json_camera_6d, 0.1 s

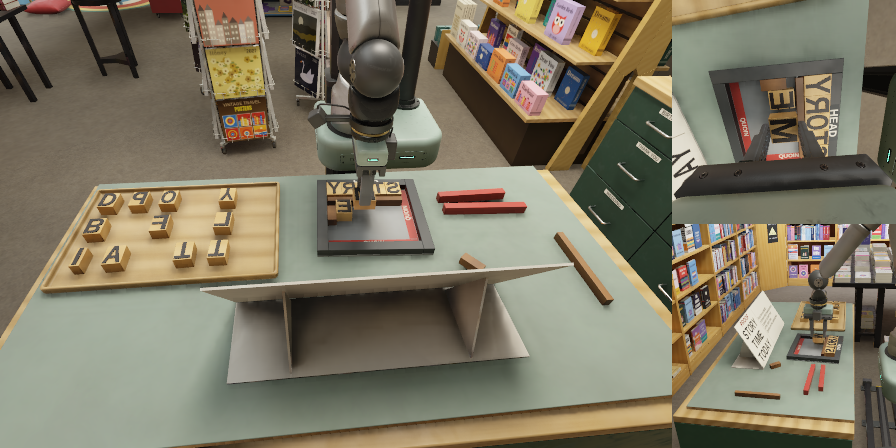R 52 -62 672, -3 72 70, -4 -70 72, 39. Camera 498, 2 -72 -70
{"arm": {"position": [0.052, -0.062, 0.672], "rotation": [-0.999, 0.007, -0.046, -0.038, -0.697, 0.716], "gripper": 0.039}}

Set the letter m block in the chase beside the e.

{"arm": {"position": [0.052, -0.053, 0.681], "rotation": [-0.999, 0.006, -0.045, -0.036, -0.697, 0.717], "gripper": 0.030}}
